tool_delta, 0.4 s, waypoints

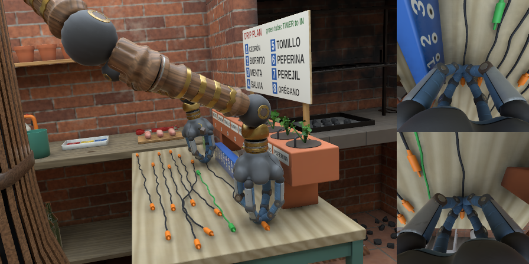R 127 418 872, 0 100 0, 85 0 -53, 3, tips 0 -11 177, 11 0 176, 1 12 177, -12 -2 177. L -8 409 1437, 16 99 3, -52 11 -85, 2, tips 0 10 176, 9 0 176, 1 -11 177, -10 1 177. Base. Camera 434, -2 20 98, 100 9 0

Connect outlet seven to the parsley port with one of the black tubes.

R500500501500500500497t500505497i490500494m499489494r511501493 L499501509500499499518t500509503i511500503m499491502r489499502 B500500500
